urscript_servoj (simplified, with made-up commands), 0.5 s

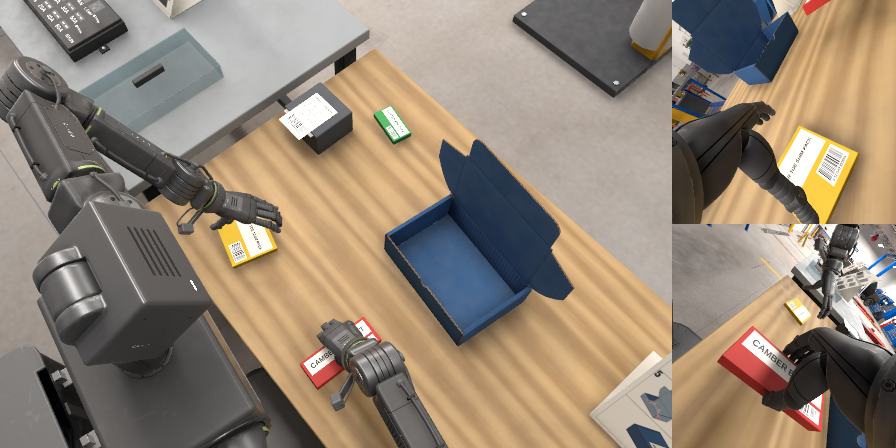R joints 51 46 -89 130 60 -50 -13, 283 -29 902, 0 0 -100, -8 100 0, 51, tips 13 7 105, 18 71 105, 3 71 105, -10 71 102, -23 74 92. L joints 50 96 -108 131 7 -15 53, 271 309 867, -1 0 -100, -82 57 1, 81, tips 13 29 91, 17 -108 91, 3 -109 92, -10 -109 89, -25 -102 74. Torso joints 801. Base. Camera 164 -292 2034, 21 39 -90, 84 -55 -4
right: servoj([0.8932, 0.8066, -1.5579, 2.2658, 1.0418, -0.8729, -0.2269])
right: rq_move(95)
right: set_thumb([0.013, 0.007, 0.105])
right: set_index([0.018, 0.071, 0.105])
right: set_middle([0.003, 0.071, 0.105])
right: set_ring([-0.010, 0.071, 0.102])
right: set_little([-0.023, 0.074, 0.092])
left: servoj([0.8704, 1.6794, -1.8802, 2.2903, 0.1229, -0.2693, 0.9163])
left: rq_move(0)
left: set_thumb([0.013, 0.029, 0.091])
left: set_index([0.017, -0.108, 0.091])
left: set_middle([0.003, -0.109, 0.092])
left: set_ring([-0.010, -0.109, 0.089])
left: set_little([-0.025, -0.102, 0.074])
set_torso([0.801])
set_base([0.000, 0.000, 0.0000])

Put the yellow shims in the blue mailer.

right: servoj([0.8941, 0.8069, -1.5571, 2.2677, 1.0412, -0.8743, -0.2253])
right: rq_move(141)
right: set_thumb([0.014, 0.032, 0.101])
right: set_index([0.018, 0.057, 0.104])
right: set_middle([0.003, 0.063, 0.104])
right: set_ring([-0.010, 0.068, 0.102])
right: set_little([-0.023, 0.075, 0.092])
left: servoj([0.9959, 1.6591, -2.1190, 2.3676, -0.3168, -0.6194, 1.6088])
left: set_index([0.017, -0.108, 0.092])
left: set_middle([0.003, -0.109, 0.093])
left: set_little([-0.026, -0.104, 0.071])
set_base([0.000, 0.000, -0.0001])
